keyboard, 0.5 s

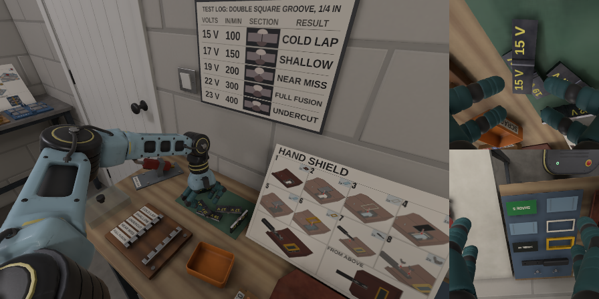R 439 295 -166, 0 100 0, -77 0 64, 112, tips 19 -66 131, 19 66 131, -19 66 131, -19 -66 131. L -63 544 493, 11 97 -20, 87 0 49, 35, tips 19 26 110, 19 -26 110, -19 -26 111, -19 26 110. Base. Head 40 33. Camera 1410, 0 55 84, 100 0 0

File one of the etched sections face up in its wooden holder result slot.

L> a1 f7 s1 e1 x1
